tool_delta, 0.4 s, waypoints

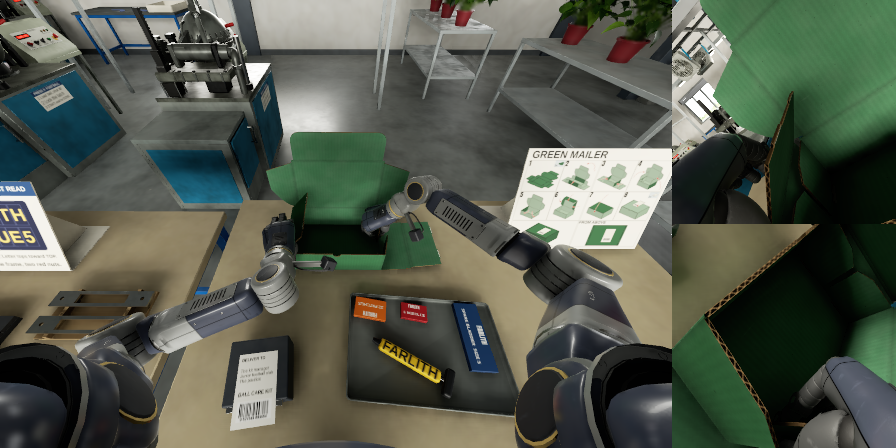R 127 579 439, 14 97 21, -99 15 0, 0, tips 15 36 125, 20 48 125, 4 48 123, -12 50 120, -27 48 108. L -125 506 365, -8 89 45, 16 46 -87, 95, tips 14 9 123, 21 -101 126, 4 -101 125, -13 -101 122, -27 -98 106. Base. Head 0 50. Camera 1377, 0 77 64, 100 0 0

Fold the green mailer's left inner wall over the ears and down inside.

R504498514502501499501t504534484i498482492m500496498r500501500l501500500 L513500499511513523501t501501501i501495499m500496500r500495500l499494497 B500500500
